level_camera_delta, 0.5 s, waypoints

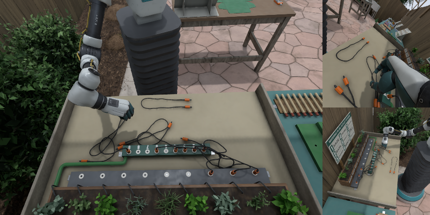R -186 638 397, 9 100 2, 99 -10 4, 14, tips 15 26 124, 15 67 125, 7 43 74, -10 40 66, -21 39 59. Base. Camera 758, -4 83 56, 100 4 0

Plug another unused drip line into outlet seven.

R483533539548541496501t500500500i500501500m500500500r500500500l500500500 B500500500
